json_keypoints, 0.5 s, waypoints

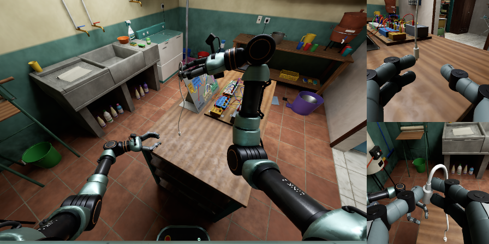R 582 0 509, 29 87 -41, 94 -34 -6, 6, tips 0 -13 145, 12 10 146, -12 10 147. L 561 148 118, 30 -95 -7, -95 -30 1, 32, tips 0 25 146, 12 -24 147, -12 -23 146. Base. Head 0 48. Camera 133 2 746, 67 0 -74, 0 -100 0
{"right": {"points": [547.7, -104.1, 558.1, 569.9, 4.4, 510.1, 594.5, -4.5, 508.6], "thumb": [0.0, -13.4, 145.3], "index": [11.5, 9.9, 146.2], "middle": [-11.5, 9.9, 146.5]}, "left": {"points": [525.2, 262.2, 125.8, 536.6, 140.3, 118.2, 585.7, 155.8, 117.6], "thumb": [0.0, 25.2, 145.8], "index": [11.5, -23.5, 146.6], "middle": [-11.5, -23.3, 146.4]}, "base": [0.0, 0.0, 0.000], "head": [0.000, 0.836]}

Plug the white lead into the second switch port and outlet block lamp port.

{"right": {"points": [548.6, -105.6, 557.7, 573.6, 2.0, 509.6, 592.4, -4.8, 508.5], "thumb": [0.0, -4.1, 141.3], "index": [11.5, 2.2, 143.2], "middle": [-11.5, 1.6, 143.6]}, "left": {"points": [589.1, 167.7, 134.8, 598.8, 49.7, 102.1, 648.4, 65.9, 100.3], "index": [11.5, -23.9, 146.7], "middle": [-11.5, -23.7, 146.5]}}
